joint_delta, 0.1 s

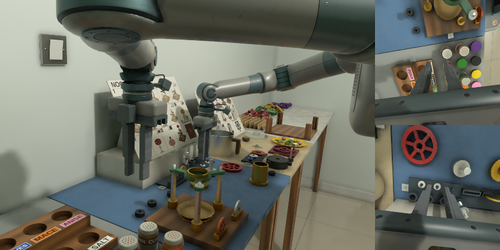R joints 66 45 -83 91 73 -81 49, 624 -297 53, 0 0 -100, 4 100 0, 32. L joints 93 50 -104 114 -93 78 -30, 545 266 184, -1 -1 -100, -100 6 1, 32. Torso joints 792. Base. Camera 151 808 449, 44 -87 -22, -89 -46 5

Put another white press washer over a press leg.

R497497499495495505499500 L500511506401516501505500 T501 B500500500
